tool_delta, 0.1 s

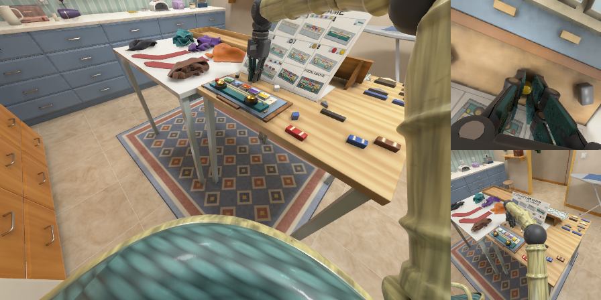R 138 294 729, 1 100 0, -74 0 68, 13. Base. Camera 1135, 0 74 67, 100 0 0

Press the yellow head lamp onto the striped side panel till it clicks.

R500500492500500500487 B500500500
